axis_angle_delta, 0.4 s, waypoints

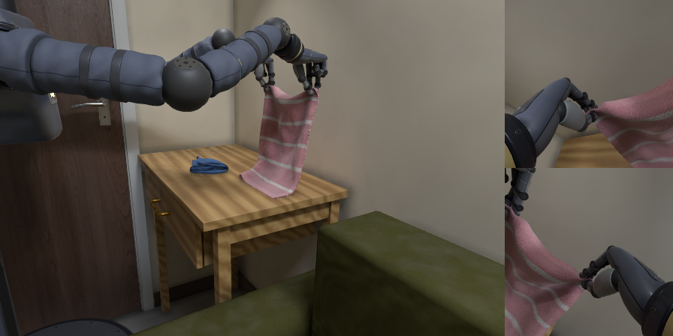R 789 -149 1097, 41 10 -91, 85 33 42, 0, tips 12 33 124, 25 46 124, 7 50 126, -10 43 56, -22 42 51. L 758 54 1097, 41 10 -91, -86 -29 -42, 1, tips 15 -31 124, 24 -47 125, 6 -46 125, -10 -43 56, -22 -42 51. Base. Camera 218 -963 1144, 41 87 -28, 91 -42 0

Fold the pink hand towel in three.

right position: 2.2 -2.1 8.2; rotation: 0.25 -0.54 -0.80 15.8; thumb: 0.6 3.4 -1.5; index: -0.7 -1.2 -0.6; middle: -0.2 -1.7 -1.0; ring: 0.0 0.0 0.0; little: 0.1 0.0 0.1
left position: 3.4 -0.1 8.2; rotation: 0.27 -0.62 -0.74 14.3; gripper: 0.0; thumb: 0.3 -3.1 -1.3; index: -0.5 1.4 -0.7; middle: -0.1 1.3 -0.8; ring: 0.0 0.0 0.0; little: 0.0 0.0 0.0
base: 0.0 0.0 0.0
